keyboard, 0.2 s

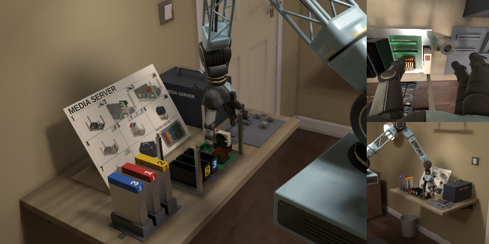R 74 707 1294, 5 100 4, 61 -6 79, 121, tips 0 -71 183, 30 105 172, 0 73 184, -30 110 168. Base. Camera 796, -4 46 89, 100 8 0

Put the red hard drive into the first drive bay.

> z31 thumb 0 -5 -3 index 0 6 -4 middle 0 8 -3 ring 0 2 -1
